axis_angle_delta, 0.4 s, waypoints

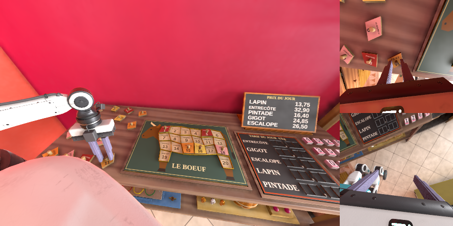R 335 -382 269, 0 0 -100, 0 -100 0, 128. L 196 420 29, -12 -13 -98, 74 -67 -1, 29. Base. Head 36 38. Camera 140 51 467, 64 46 -62, 59 -81 0

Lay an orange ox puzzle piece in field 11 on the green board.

left position: 0.0 0.0 -0.1; rotation: 0.15 -0.95 0.27 0.1; gripper: 0.0
base: 0.0 0.0 0.0
head: -0.1 0.0
